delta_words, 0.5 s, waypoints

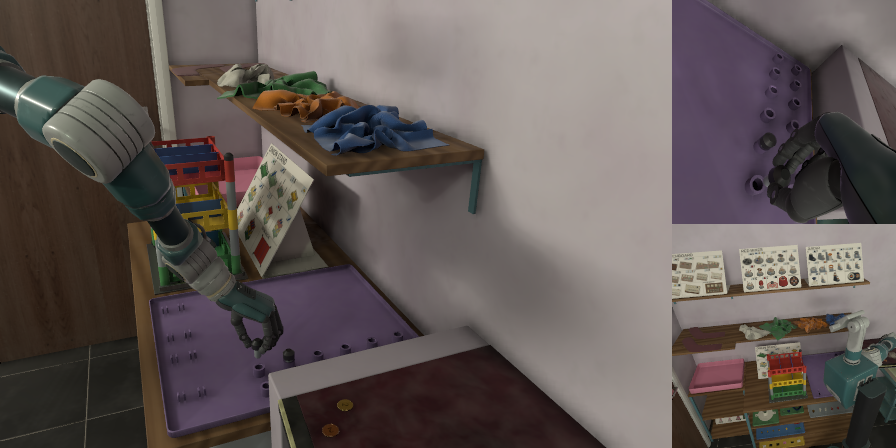R -146 596 844, 1 100 1, 99 -1 13, 17, tips 14 30 124, 21 62 125, 4 62 125, -12 57 122, -28 58 110. Base. Camera 679, 0 38 92, 100 -1 0

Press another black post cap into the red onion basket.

R left 51 up 40 away 42 close 15t502514496i499491497m500496498r500500500l500500500 B500500500
